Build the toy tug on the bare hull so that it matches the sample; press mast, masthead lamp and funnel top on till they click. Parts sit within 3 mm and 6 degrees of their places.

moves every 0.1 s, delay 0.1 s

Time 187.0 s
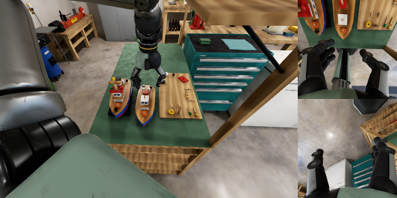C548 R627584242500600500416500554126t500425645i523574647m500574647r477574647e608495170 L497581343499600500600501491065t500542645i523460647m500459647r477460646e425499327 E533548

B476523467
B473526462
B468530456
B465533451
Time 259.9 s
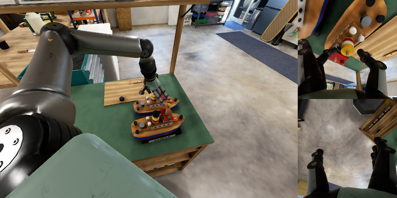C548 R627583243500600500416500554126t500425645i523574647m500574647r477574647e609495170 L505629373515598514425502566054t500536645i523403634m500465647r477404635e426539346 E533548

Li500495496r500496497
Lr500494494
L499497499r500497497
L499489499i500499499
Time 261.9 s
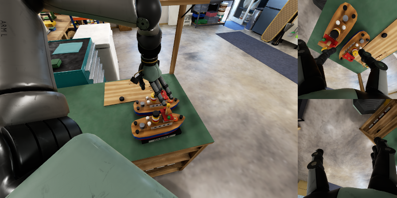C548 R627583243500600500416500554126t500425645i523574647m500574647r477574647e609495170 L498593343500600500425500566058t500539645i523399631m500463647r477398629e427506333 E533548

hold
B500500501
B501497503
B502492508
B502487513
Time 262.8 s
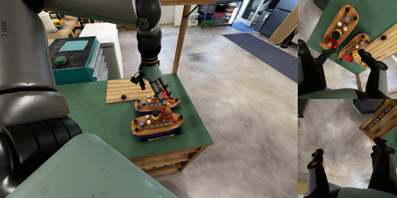C548 R627583243500600500416500554126t500425645i523574647m500574647r477574647e612495171 L498593343500600500425500566058t500539645i523399631m500463647r477398629e427506332 E533548

B508464536
B509461540
B510457544
B511453549
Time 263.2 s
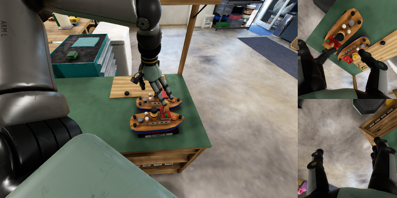C548 R627583243500600500416500554126t500425645i523574647m500574647r477574647e613495172 L498593343500600500425500566058t500539645i523399631m500463647r477398629e427506331 E533548

B512449552
B513445556
B514442559
B515440562
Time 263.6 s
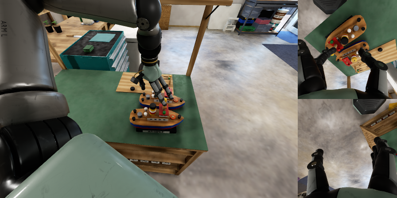C548 R627583243500600500416500554126t500425645i523574647m500574647r477574647e610495171 L498593343500600500425500566058t500539645i523399631m500463647r477398629e427506333 E533548

B515437565
B516436565
B517433568
B517432570
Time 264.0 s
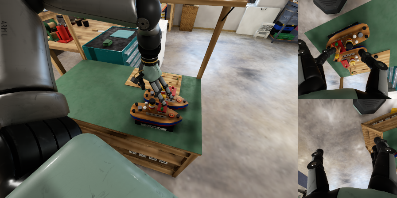C548 R627583243500600500416500554126t500425645i523574647m500574647r477574647e610495171 L498593343500600500425500566058t500539645i523399631m500463647r477398629e427506334 E533548

B517431571
B518429572
B518428573
B518430572
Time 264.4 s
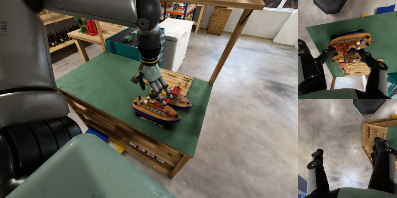C548 R627583243500600500416500554126t500425645i523574647m500574647r477574647e610495171 L499593343500600500425500566058t500539645i523399631m500463647r477398629e427506334 E533548

B518430572
B518430572
B518431571
B517432570
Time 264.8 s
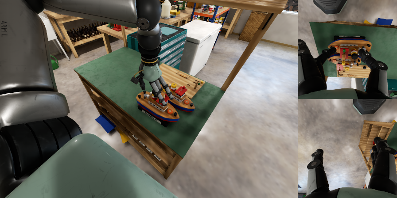C548 R627583243500600500416500554126t500425645i523574647m500574647r477574647e614495173 L498593343500600500425500566058t500539645i523399631m500463647r477398629e427506331 E533548

B517433568
B516434567
B515438564
B515440562
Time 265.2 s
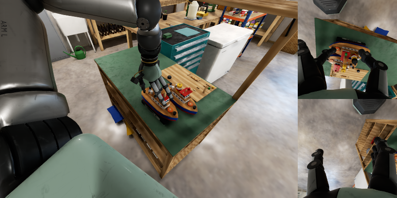C548 R627583243500600500416500554126t500425645i523574647m500574647r477574647e609495171 L498593343500600500425500566058t500539645i523399631m500463647r477398629e427506334 E533548

B515441560
L498500501 B513444557
B512449553
B512451550
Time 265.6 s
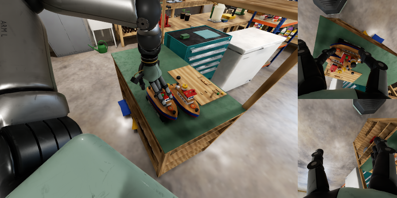C548 R627584243500600500416500554126t500425645i523574647m500574647r477574647e609495171 L498593343500600500425500566058t500539645i523399631m500463647r477398629e426506334 E533548

B510455546
B509459542
B508464537
B507467533
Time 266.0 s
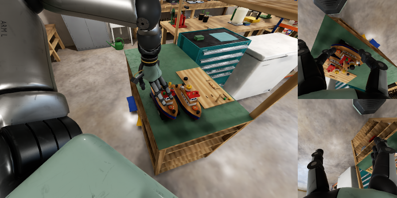C548 R627584243500600500416500554126t500425645i523574647m500574647r477574647e608495171 L498593343500600500425500566058t500539645i523399631m500463647r477398629e426506334 E533548

B506472528
B505477523
B504481519
B502486514
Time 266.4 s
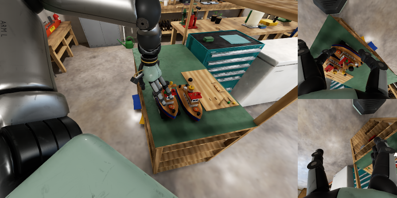C548 R627584243500600500416500554126t500425645i523574647m500574647r477574647e609495171 L498593343500600500425500566058t500539645i523399631m500463647r477398629e426506334 E533548

B502491509
B501496504
B502496502
B506491503
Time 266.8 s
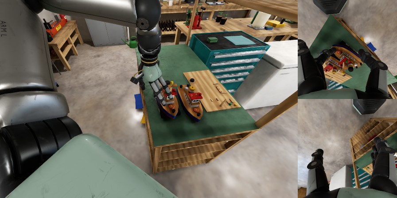C548 R627583243500600500416500554126t500425645i523574647m500574647r477574647e609495171 L498593343500600500425500566058t500539645i523399631m500463647r477398629e426506333 E533548

B512483506
B517474509
B522467511
B527461513
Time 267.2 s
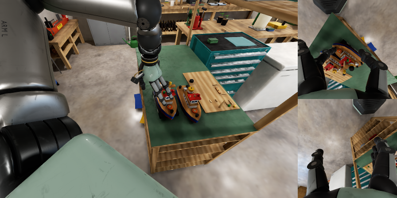C548 R627583243501600500416501554126t500425645i523574647m500574647r477574647e611495171 L499593343501600500425500566058t500539645i523399631m500463647r477398629e429506333 E533548

B531455514
B533451516
B535449518
B538445519
